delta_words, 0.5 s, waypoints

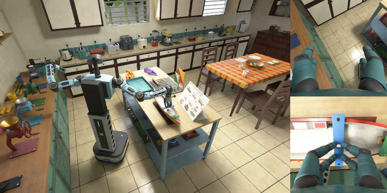R 226 1061 1328, 0 100 -1, 35 -1 -94, 9, tips 19 -12 129, 19 13 130, -19 13 130, -19 -12 130. L -1091 806 1754, 1 78 63, 99 7 -11, 112, tips 19 66 131, 19 -66 131, -19 -66 131, -19 66 131. Base. Camera 1202, -1 57 82, 100 2 0

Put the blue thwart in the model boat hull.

R down 13 tipaway 1 close 9t500509496i500483492m500484493r500517492 L away 1 B499500500
